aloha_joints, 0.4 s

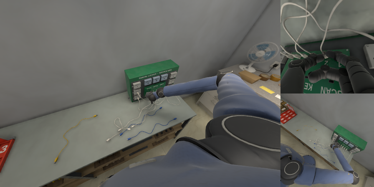R joints 59 62 -98 110 -16 -66 30, 766 -444 113, 68 -32 -66, 39 92 -5, 0, tips 0 -20 173, 15 4 172, -15 -25 119. Torso joints 931. Base. Head -24 47. Camera 128 -41 926, 62 -27 -73, -40 -92 0
[1.025, 1.079, -1.707, 1.928, -0.279, -1.156, 0.521, 0.00, 0.000, -0.020, 0.173, 0.015, 0.004, 0.172, -0.015, -0.025, 0.119, 0.931, 0.000, 0.000, 0.000, -0.412, 0.819]

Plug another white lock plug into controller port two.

[1.021, 1.078, -1.661, 1.910, -0.386, -1.110, 0.558, 0.00, 0.000, -0.003, 0.166, 0.015, -0.015, 0.161, -0.015, -0.025, 0.119, 0.931, 0.000, 0.000, 0.000, -0.411, 0.819]
